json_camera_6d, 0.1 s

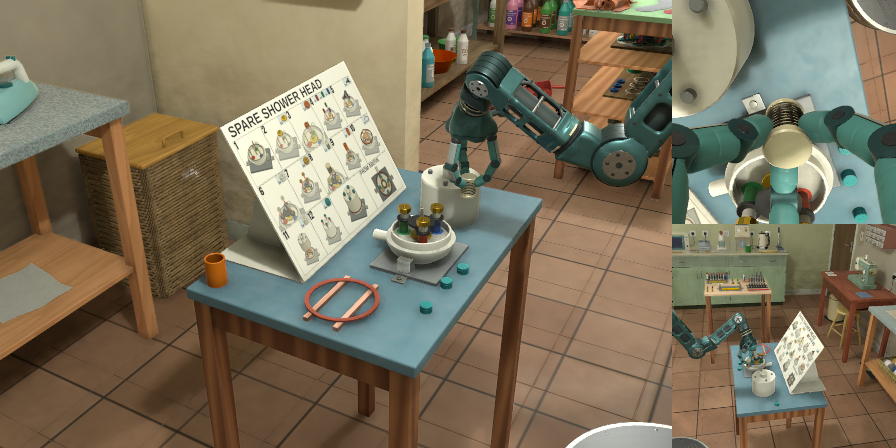R 260 -89 1456, 3 88 48, 16 47 -87, 19, tips 0 -16 150, 17 10 151, -15 9 150. Base. Camera 766, -2 -88 -48
{"arm": {"position": [0.260, -0.089, 1.456], "rotation": [0.987, -0.102, 0.124, 0.158, 0.472, -0.867], "gripper": 0.019, "thumb": [0.000, -0.016, 0.150], "index": [0.017, 0.010, 0.151], "middle": [-0.015, 0.009, 0.150]}, "base": [0.000, 0.000, 0.000]}

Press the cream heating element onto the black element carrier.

{"arm": {"position": [0.218, -0.090, 1.422], "rotation": [0.991, -0.082, 0.105, 0.132, 0.472, -0.872], "gripper": 0.019, "thumb": [0.000, 0.011, 0.133], "index": [-0.019, -0.011, 0.122], "middle": [0.020, -0.011, 0.122]}, "base": [0.000, 0.000, 0.000]}
